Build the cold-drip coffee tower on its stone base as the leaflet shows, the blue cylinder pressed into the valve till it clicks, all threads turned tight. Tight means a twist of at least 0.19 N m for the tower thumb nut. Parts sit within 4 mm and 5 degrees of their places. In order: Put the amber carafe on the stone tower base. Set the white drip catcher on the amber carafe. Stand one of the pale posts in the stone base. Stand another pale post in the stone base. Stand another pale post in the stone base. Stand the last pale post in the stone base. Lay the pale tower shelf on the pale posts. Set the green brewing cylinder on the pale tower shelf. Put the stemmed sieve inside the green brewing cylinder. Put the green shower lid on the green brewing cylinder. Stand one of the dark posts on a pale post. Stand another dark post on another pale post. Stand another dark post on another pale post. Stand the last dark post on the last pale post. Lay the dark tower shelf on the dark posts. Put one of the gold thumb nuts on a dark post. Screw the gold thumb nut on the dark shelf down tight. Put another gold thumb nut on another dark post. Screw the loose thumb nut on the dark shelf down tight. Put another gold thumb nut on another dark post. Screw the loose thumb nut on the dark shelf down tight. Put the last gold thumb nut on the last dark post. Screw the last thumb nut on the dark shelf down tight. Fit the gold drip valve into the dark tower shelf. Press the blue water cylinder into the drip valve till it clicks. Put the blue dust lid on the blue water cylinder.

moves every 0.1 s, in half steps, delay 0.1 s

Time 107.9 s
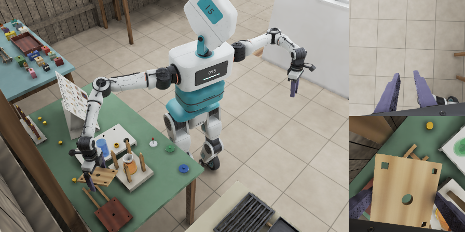C546 R402804442501600491500509600127e407719521 L673778562514598490441500419032e651726642

R572400500492400505500
R574400502489402507504e496496530
R576400502489402509500e496504520
R584406503489404509500
R594414501489410511500
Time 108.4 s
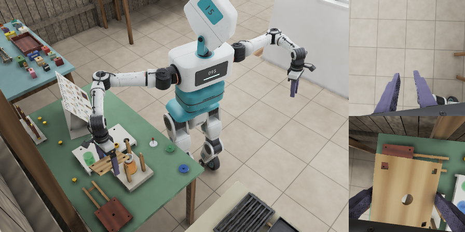C546 R420779443503598483426514566127e406718528 L673778562514598490441500419032e651727642

R604426504491420511500
R612436503491428511500
R618452503493440510500
R622468505495452508500
R626482506496462506500
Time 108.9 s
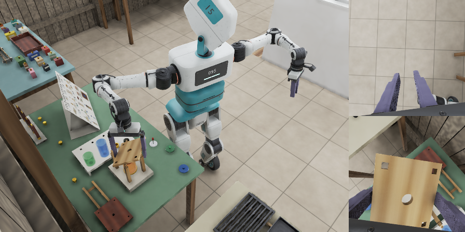C546 R452761444505597477400505499127e408719518 L673778562514598490441500419032e651727642

R626490506496472504500
R624496506498478504500
R616500505498480504500
R590500505498486502500
R560500503498490500500
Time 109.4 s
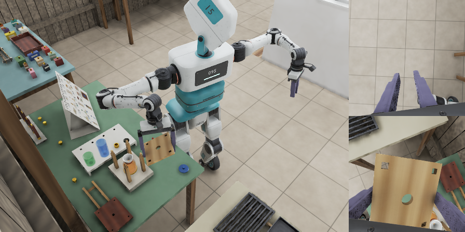C546 R482760445505597475402500479127e416723499 L673778562514598490441500419032e651727642

R530500502
hold
hold
R500498500
B500500499
B500500493
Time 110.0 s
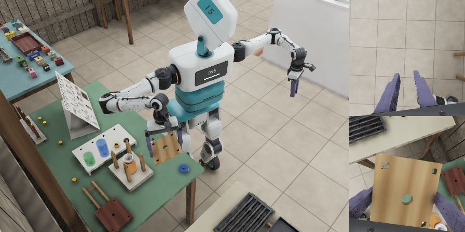C546 R487760446506597475403500476127e420724493 L673778562514598490441500420032e651727642

B500500481
R498500500 B500500466
L498500498 B500500453
R498500502 B500500443
L500500498 B500500436
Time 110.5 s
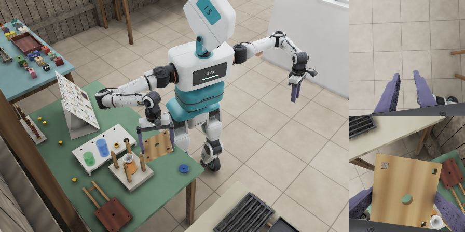C546 R475760450504596474401500486127e412724503 L671778549513598488433500425032e657727630

B500500430
R498500500 B500500427
L498500500 B500500427
B500500430
L500500500 B500500435
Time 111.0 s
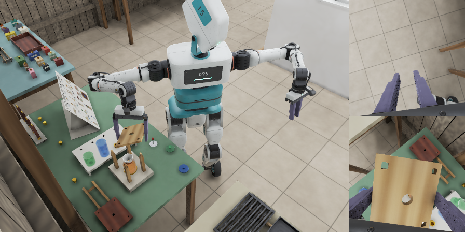C546 R442760469497596474401500512127e396724537 L657778512510598485416500446032e666726594

B500500444
R502498500 B500500454
L502500502 B500500467
B500500480
hold
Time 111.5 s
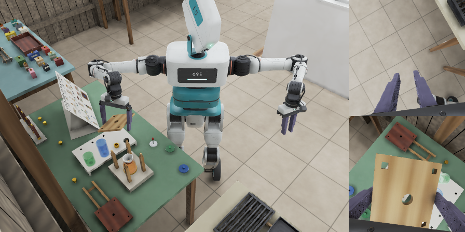C546 R423760489492596475405500531127e391724564 L642778488507598484407500463032e666726567

R502498498 L502500502
hold
hold
hold
R505520492502484506500
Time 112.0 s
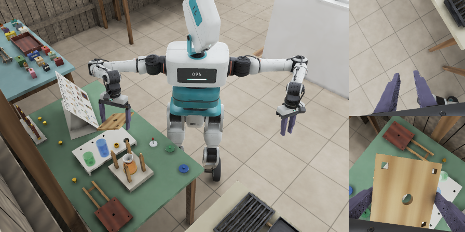C546 R422760490492597475405500533127e391724565 L641778487507598484407500464032e666727566

R507544485503468514500
R512570475506450521500
R514586469510438525500
R517596467512430527500
R519598465512428529500
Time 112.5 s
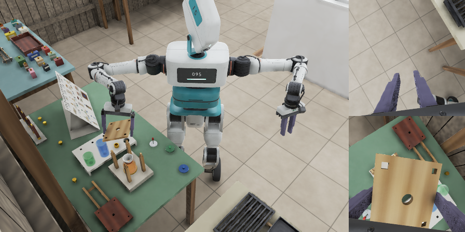C546 R424774484486596476401485498127e391728560 L641778487507598483407500464032e666727566

R517594465512432529500
R516586469512438525500
R512566477511452519500
R507542485507468513500
R503520492504484506500
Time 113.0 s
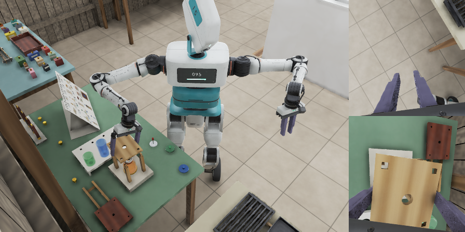C546 R429799476477594477428467439127e395738548 L641778487507598484407500464032e666727566

R502506498502494502500
hold
hold
R502502496
R504506494
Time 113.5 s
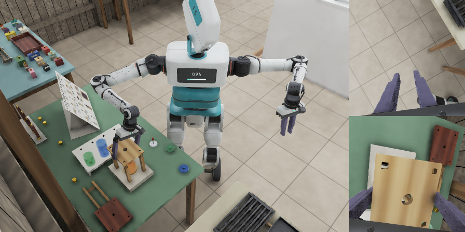C546 R429801475476594477432466435127e395738547 L641778487506598483407500464032e666727566

R504512496
R502514498
R500510500
hold
hold
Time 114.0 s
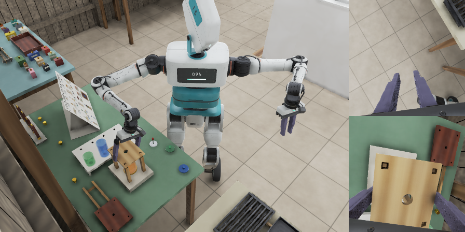C546 R430804474476594477432467435127e396740546 L641778487506598484407500464032e666727566

hold
R502508500
R502518500
R500524500e500500500
R500522500
R500512500
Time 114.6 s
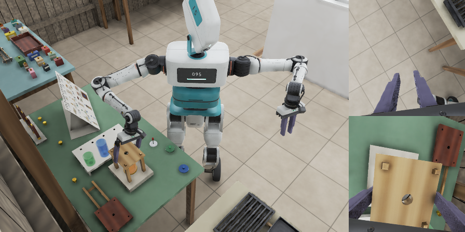C546 R430808474476594477432467435127e396740546 L641778487506598483407500464032e666727566

R500504500500500500510
hold
R500502502500500500500
R498506498496500506500
R494508496489500509500
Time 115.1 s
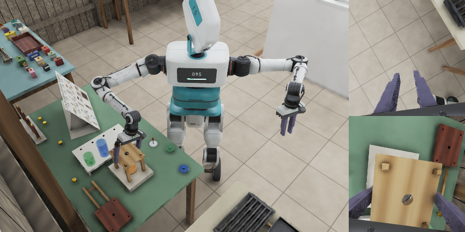C546 R430809474475594476432465436128e396740546 L641778487506598484407500464032e666726566

R496506498491498507500
R500496500
R508474507
R517448515
R522426522
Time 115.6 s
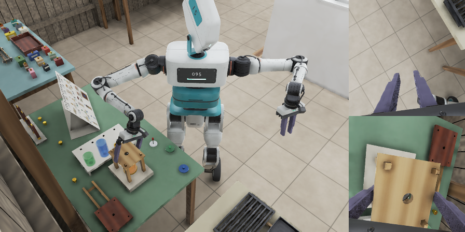C546 R430806474471591471434459437128e396740547 L641778487507598484407500464032e666726566

R522412524500502500496
R501406518500510496500
R471408510501520490494
R427442508500540480494
R393482512500558472500
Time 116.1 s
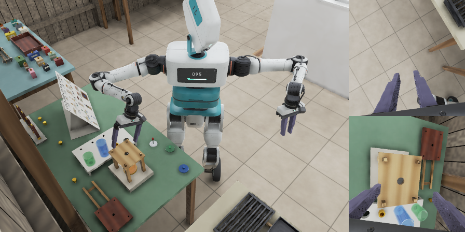C546 R429783479474593473425463445118e394734548 L641778487506598484407500464032e666726566

R378504517500566470494
R376510516500568472500
R380522515502570474494
R385538513504570476500
R389554513508570481494
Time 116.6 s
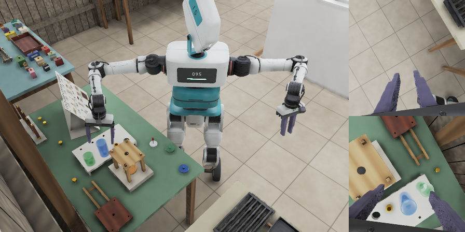C546 R396786483488599488401489503106e391728565 L641778487506598483407500464032e666726566

R397566514509568483500
R417582512509558487494
R435590509509546491500
R463580505504528496494
R486560501502512500500e503508488
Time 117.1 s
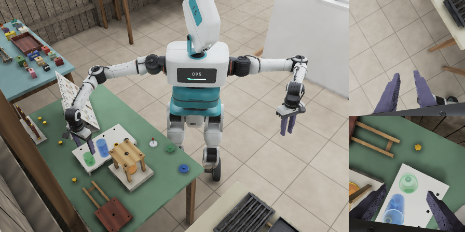C546 R373806486501600499416501554088e391732560 L641778487506598483407500464032e666726566

R498530500500502502494
R502508498
hold
hold
hold
hold
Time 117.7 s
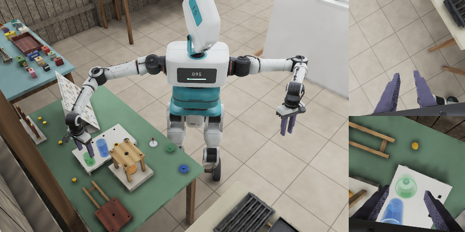C546 R372812486500600499417500556082e392733559 L641778487506598483407500464032e666727566

R500500498
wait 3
R502518496
R502538494
R500554496
R500560498
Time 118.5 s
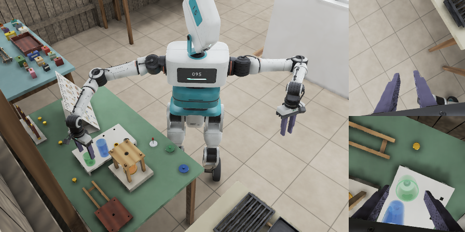C546 R372816485500600499417500556082e392735557 L641778487506598483407500464032e666727566

R500552500
R500536500500500500460
R500518500500500500460
R500506500500500500460
hold
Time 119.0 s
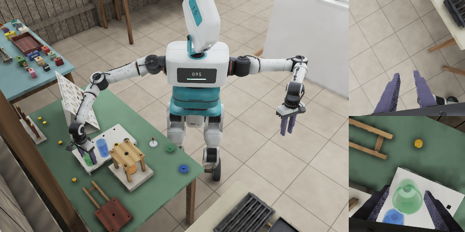C546 R373828485500600500417500556082e393739555 L641778487506598483407500464032e666727566

R500500500500500500460
R500500500500500500460
R500496500500500500490
R500478500500500500490
R500456498500500500490
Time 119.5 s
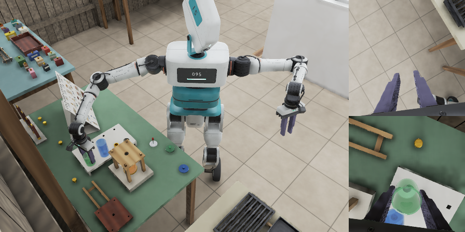C546 R372827485500600500417500555057e393739555 L641778487507598484407500464032e666727566

R500434500
R502420500500498500500
R508404499500494500500
R522392496500488500500
R549398492500478500500
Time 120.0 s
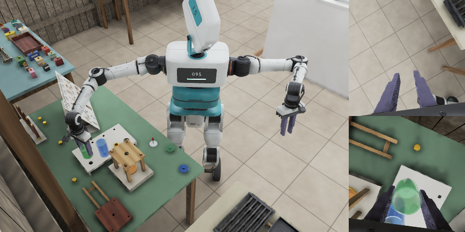C546 R374806485500600499415500553057e392733558 L641778487507598484407500464032e666727566

R573410488500468498500
R587420485502462498500
R594426483502460498500
R602438482500460498500
R610454480500458498500e507496464
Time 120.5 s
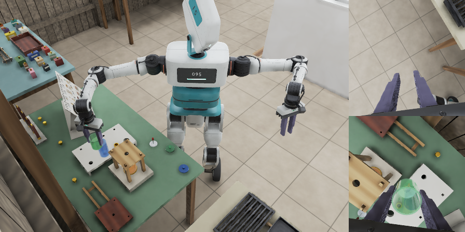C546 R395782481499600499403500523057e392730556 L641778487507598484407500464032e666727566

R616472479500458500500
R618488479502460500500
R610510482502464498500
R593528485500470498500
R559540491500480498500
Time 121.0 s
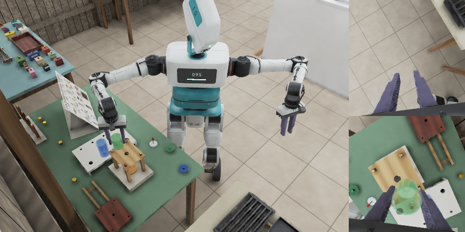C546 R425779476499600500401499487057e395731544 L641778487507598484407500464032e666727566

R524540496
R506526498500498498500
R500508500
hold
hold
hold
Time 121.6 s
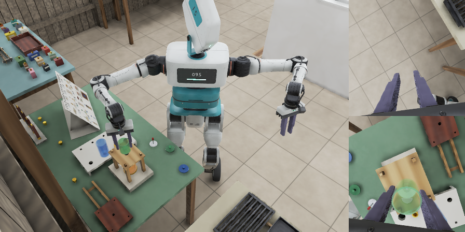C546 R431786475500600500402500480057e397734541 L641778487506598483407500464032e666727566

hold
hold
R498498502
hold
R500500500
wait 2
R502502500
R504508500
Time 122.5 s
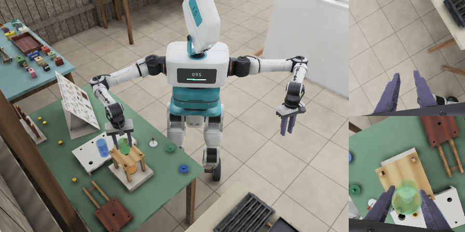C546 R431786476500600500402500480057e397734541 L641778487506598484407500464032e666727566

R504514500
R500514500
R500510500
hold
R500500500498500500500
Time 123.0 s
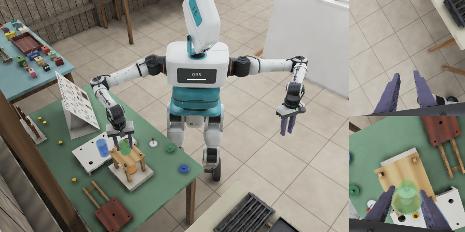C546 R431789476500600500402500480057e397735541 L641778487506598483407500464032e666727566

hold
hold
R500508500
R500516500
R500518500
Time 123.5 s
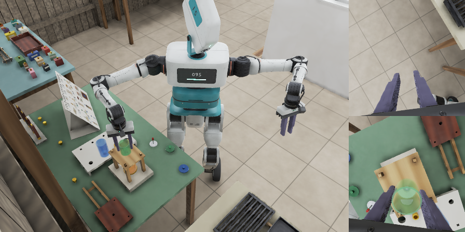C546 R431790475500600499402500480057e397735542 L641778487506598483407500464032e666727566

R500516500
R500510500
R500504500500500500515
hold
hold
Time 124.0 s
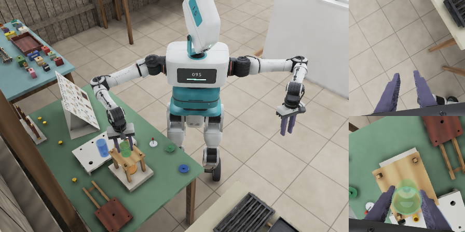C546 R431793475500600499402500480057e397736542 L641778487506598483407500464032e666727566

hold
hold
hold
R500496500
R500476500
R500450500
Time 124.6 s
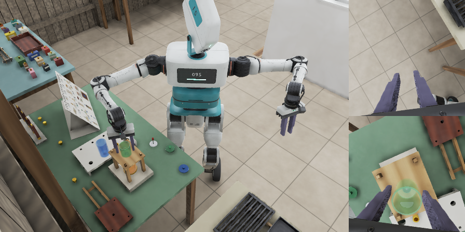C546 R431793475500600499402500480072e397736542 L641778487506598484407500464032e666727566

R500426500
R506416500502496500495
R529426510502476498500e508466477
R559446521502454496489e508462479
R586480529504438496500e512482473
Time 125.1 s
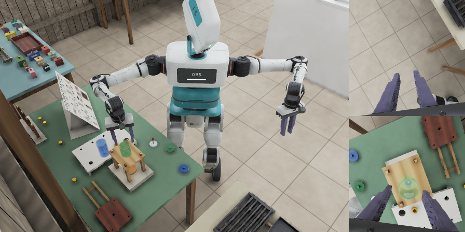C546 R434775476501600500404501473072e398731539 L641778487507598483407500464032e666727566

R602510536504426496482e517494467
R603528542504418494500e519504467
R596536550503414492494e518514471
R578548560503412490500e507522490
R553558568503412490496
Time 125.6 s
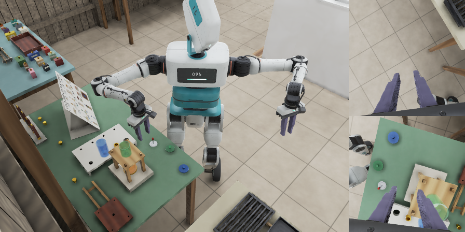C546 R460777487503600504445505417048e402729531 L641778487507598484407500464032e666727566

R526572576503412488500
R504580581503414488496
R490582579501418488500
R484582581499422488497
R482582581499424486500
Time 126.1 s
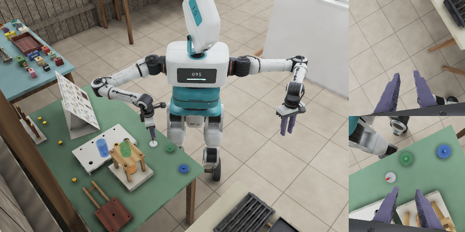C546 R465799510507599510532507405037e396737545 L641778487506598484407500464032e666727566

R480582579499424486497
R483584569499430488500
R488582557499442490500
R491568535498466494500
R495548514498486498500
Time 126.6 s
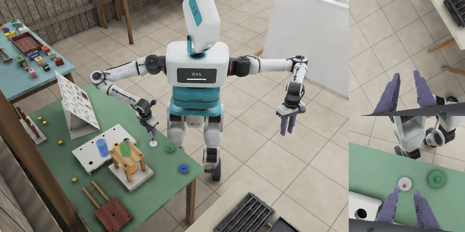C546 R461820527510599514579501439034e393738557 L641778487506598483407500464032e666727566

R498524502500496500500
R500506500
R500500500
hold
R500504500
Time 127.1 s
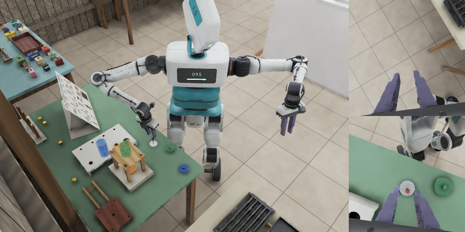C546 R461826529510598514583500444034e393740558 L641778487506598483407500464032e666727566

R502520498
R504536496
R504542498e505514486
R502536498498500500466
R500520498
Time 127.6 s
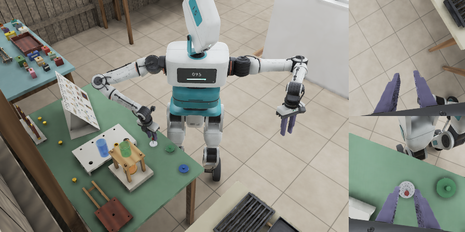C546 R461834529510598514583500444034e394742556 L641778487506598483407500464032e666727566

hold
R500500500
hold
R500500500
R500496500
R500474500
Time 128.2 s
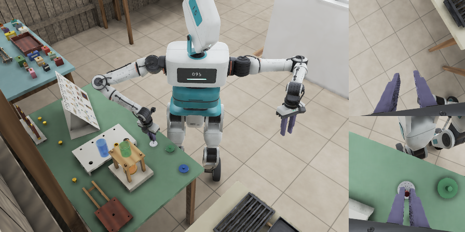C546 R461836528510599514583499444010e394743556 L641778487506598484407500464032e666727566

R500444496500502500500
R503416484500510500500
R506400468500518502500
R512398449500530502500
R517402431500538502500
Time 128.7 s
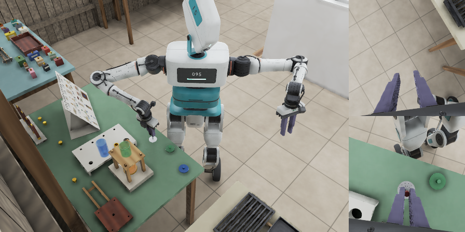C546 R462819525510599512579499438010e393738557 L641778487507598483407500464032e666727566

R518404423500542502500
R518404423500544502500
R518404423500544502500e519482437
R516404423500544500500e521478439
R504404420498546500500e518474451
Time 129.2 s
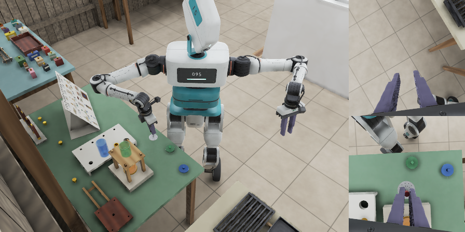C546 R466792505512599507549500413010e396734543 L641778487507598483407500464032e666726566

R486408421498548500500e515472463
R456422426500552500500e503470488
R429436436500552498500e491478513
R406454447498548498500
R391470457498546498500
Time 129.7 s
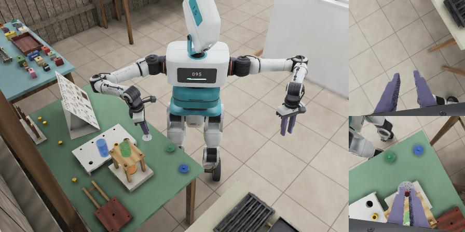C546 R458769485515599501505500400010e399727536 L641778487506598483407500464032e666727566

R391484463498542498500
R400500468500538498500
R435522479500524500500
R473536490500510502500
R494526498500504502500
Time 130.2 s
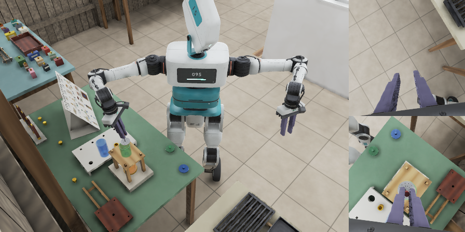C546 R433766476518598495469500405010e395727545 L641778487506598483407500464032e666727566

R500510500
hold
hold
R500504500
R498508500498500502500
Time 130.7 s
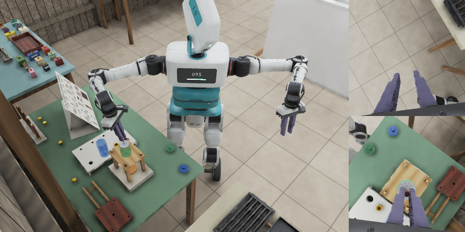C546 R432770476517598494468500405010e394728546 L641778487506598483407500464032e666727566

R498514500
R500516500
R500510500
R500504500
hold
